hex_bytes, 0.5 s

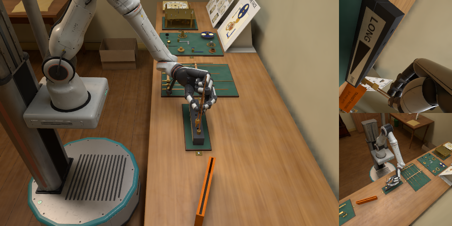R 118 601 699, -5 0 -100, 100 2 -5, 0, tips 21 56 177, 33 75 179, 9 76 178, -15 61 79, -31 59 72. Base. Camera 743, 1 67 74, 100 -1 0

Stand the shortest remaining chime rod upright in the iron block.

85181C7E68037A78B9FFF7F27F58017FF7F67F2800800800800800800800800800800800800
